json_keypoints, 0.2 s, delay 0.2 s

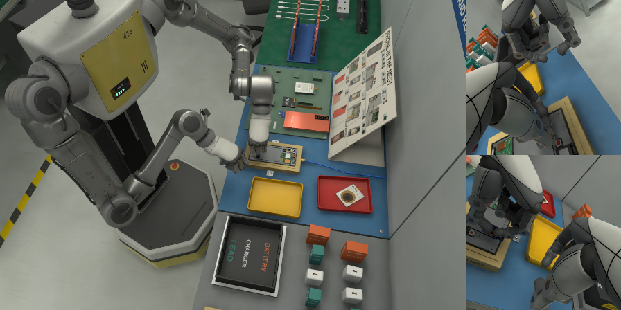R 441 42 875, 11 2 -99, 98 15 11, 9, tips 17 33 122, 18 69 123, 7 47 80, -11 43 71. L 461 145 854, 0 0 -100, -44 90 0, 0, tips 18 -42 123, 19 -60 124, 7 -47 72, -11 -45 63. Base. Camera 821 -462 1860, -34 45 -82, 84 53 -6
{"right": {"points": [427.8, 40.2, 994.1, 426.5, 40.1, 873.2, 454.8, 44.4, 876.4], "thumb": [16.8, 33.0, 122.1], "index": [18.2, 68.9, 123.2], "middle": [6.9, 47.3, 80.0], "ring": [-10.8, 43.3, 71.2]}, "left": {"points": [460.9, 145.4, 974.1, 456.7, 154.3, 854.1, 465.5, 136.3, 854.2], "thumb": [18.2, -42.2, 122.7], "index": [19.0, -60.3, 124.2], "middle": [7.2, -47.2, 71.6], "ring": [-10.8, -45.4, 63.5]}, "base": [0.0, 0.0, 0.000]}

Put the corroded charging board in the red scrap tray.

{"right": {"points": [428.6, 40.1, 993.7, 427.1, 39.9, 872.8, 455.6, 44.3, 876.0], "thumb": [16.5, 32.9, 122.1], "index": [18.1, 69.0, 123.2], "middle": [6.8, 47.7, 79.9], "ring": [-10.8, 43.5, 71.0]}, "left": {"points": [549.6, 142.8, 974.5, 545.5, 152.0, 854.5, 554.2, 134.0, 854.5], "thumb": [19.2, -47.7, 120.7], "index": [20.0, -54.8, 121.2], "middle": [7.2, -47.7, 71.1], "ring": [-10.8, -45.7, 63.2]}, "base": [0.2, 0.1, 0.000]}
